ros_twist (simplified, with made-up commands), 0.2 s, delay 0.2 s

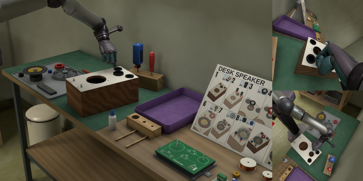R 650 -178 147, 1 -21 -98, -38 -90 19, 0, tips 21 44 81, 17 49 125, 6 43 74, -10 40 66, -22 38 60. Base. Camera -424 -1494 821, 62 66 -43, 73 -68 1

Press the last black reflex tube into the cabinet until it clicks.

twist: {linear: {x: -0.036, y: -0.206, z: 0.013}, angular: {x: -0.01, y: 0.01, z: 0.05}}
gripper: {position: 0.000}
thumb: {thumb_x: 0.000, thumb_y: 0.000, thumb_z: 0.000}
index: {index_x: 0.000, index_y: 0.000, index_z: 0.000}
middle: {middle_x: 0.000, middle_y: 0.000, middle_z: 0.000}
ring: {ring_x: 0.000, ring_y: 0.000, ring_z: 0.000}
little: {little_x: 0.000, little_y: 0.000, little_z: 0.000}
cmd_vel: {linear: {x: 0.000, y: 0.000}, angular: {z: 0.00}}
